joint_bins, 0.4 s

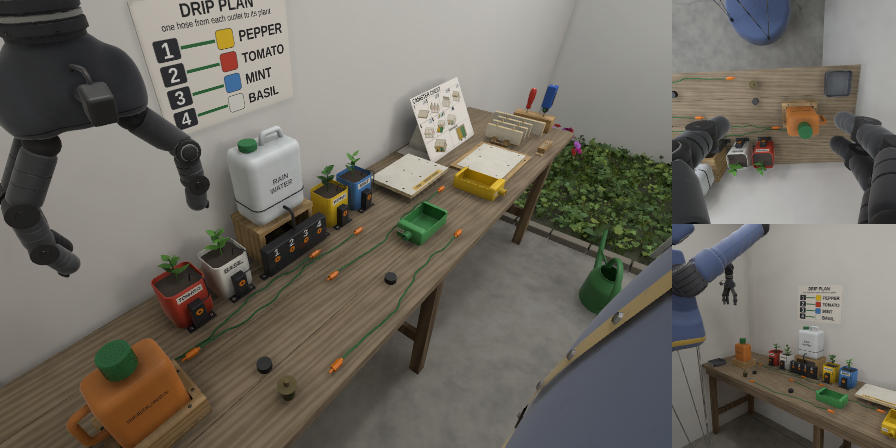R joints 127 -3 -101 105 -67 32 110, 542 259 1335, 0 0 -100, -2 100 0, 116, tips 0 -73 177, 15 66 178, -15 66 178. Torso joints 865. Base. Camera 165 292 1566, 61 -51 -61, -65 -76 -2

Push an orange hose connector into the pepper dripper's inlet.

116 151 112 144 132 109 112 141 128 137 128 128 116 127 128 116 127 128 128 128 128
